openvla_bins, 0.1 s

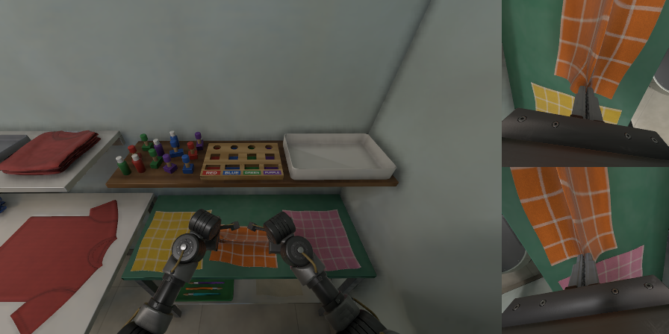R 87 290 744, 1 53 85, 5 -85 53, 2. L -134 283 752, 1 53 85, -5 85 -53, 3. Base. Head 0 41. Camera 1498, 0 -75 -66

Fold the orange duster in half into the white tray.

128 125 124 133 129 128 9 128 125 123 134 127 128 10 128 128 128 128 128
